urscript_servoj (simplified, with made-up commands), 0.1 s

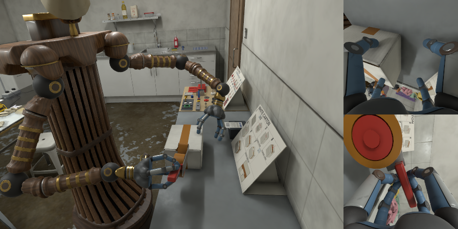R joints 96 41 -120 122 -7 -13 92, 688 -170 922, 89 46 -6, 39 -67 63, 12, tips 0 -13 174, 30 4 177, 23 19 172, -7 -1 171. L joints 62 82 -105 91 115 -69 -91, 649 295 849, -14 -53 -84, 31 78 -54, 160, tips 0 90 179, 89 0 179, 0 -90 179, -90 1 179. Torso joints 296. Base. Camera 1066 -783 1544, -47 77 -43, 87 49 -7
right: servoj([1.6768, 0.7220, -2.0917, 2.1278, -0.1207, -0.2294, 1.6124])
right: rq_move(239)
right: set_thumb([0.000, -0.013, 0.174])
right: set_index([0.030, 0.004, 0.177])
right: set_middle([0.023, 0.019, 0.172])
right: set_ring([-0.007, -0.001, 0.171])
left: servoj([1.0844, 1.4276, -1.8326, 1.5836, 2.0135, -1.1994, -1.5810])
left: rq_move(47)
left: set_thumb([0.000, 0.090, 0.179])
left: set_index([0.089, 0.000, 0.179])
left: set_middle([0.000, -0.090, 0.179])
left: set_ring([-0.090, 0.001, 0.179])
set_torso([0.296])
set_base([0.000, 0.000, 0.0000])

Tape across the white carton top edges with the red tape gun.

right: servoj([1.6356, 0.7598, -2.0551, 2.1795, -0.1456, -0.2931, 1.5665])
right: rq_move(254)
right: set_thumb([0.000, 0.007, 0.160])
right: set_index([-0.010, 0.000, 0.151])
right: set_middle([0.000, -0.010, 0.153])
right: set_ring([0.018, 0.000, 0.150])
left: servoj([1.0796, 1.4398, -1.8474, 1.6033, 1.9837, -1.1747, -1.5441])
left: rq_move(66)
left: set_index([0.088, -0.001, 0.179])
left: set_middle([-0.003, -0.076, 0.181])
left: set_ring([-0.090, 0.000, 0.179])
